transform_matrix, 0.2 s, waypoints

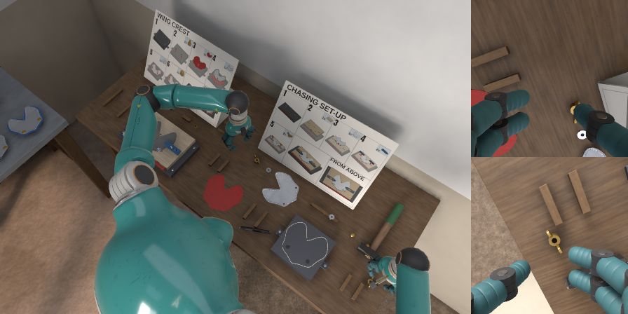R 479 -349 109, 0 0 -100, 11 99 0, 34, tips 0 -26 145, 12 25 146, -12 25 146. L 424 285 114, 0 -1 -100, 99 -14 1, 39, tips 0 31 146, 12 -26 147, -12 -26 147. Base. Camera 32 -259 1266, 26 39 -88, 80 -60 -2
right matrix: -0.994 0.107 0.002 0.479 0.107 0.994 -0.001 -0.349 -0.002 -0.001 -1.000 0.109; gripper: 0.034; thumb: 0.000 -0.026 0.145; index: 0.012 0.025 0.146; middle: -0.012 0.025 0.146
left matrix: 0.136 0.991 0.004 0.424 0.991 -0.136 -0.014 0.285 -0.013 0.006 -1.000 0.114; gripper: 0.039; thumb: 0.000 0.031 0.146; index: 0.012 -0.026 0.147; middle: -0.012 -0.026 0.147
base: 0.000 0.000 0.000

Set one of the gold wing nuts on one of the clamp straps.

right matrix: -0.995 0.105 0.005 0.479 0.105 0.995 -0.001 -0.350 -0.005 0.000 -1.000 0.109; gripper: 0.033; thumb: 0.000 -0.026 0.146; index: 0.012 0.025 0.147; middle: -0.012 0.025 0.147
left matrix: 0.197 0.980 0.010 0.459 0.980 -0.197 -0.009 0.236 -0.007 0.012 -1.000 0.113; gripper: 0.037; thumb: 0.000 0.030 0.146; index: 0.012 -0.025 0.147; middle: -0.012 -0.025 0.147
base: 0.001 0.000 0.000
